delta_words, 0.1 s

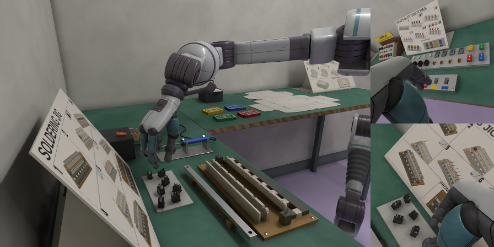R -71 302 599, 0 100 0, -67 0 -74, 11, tips 22 36 153, 23 80 154, 9 54 93. L 444 140 331, 0 100 0, 52 0 85, 119, tips 22 14 152, 30 -130 154, 6 -130 154. Camera 1174, -1 32 95, 100 3 0

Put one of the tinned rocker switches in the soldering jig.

R right 2 down 4 near 5 close 1t500500500i500500500m500499500 L right 0
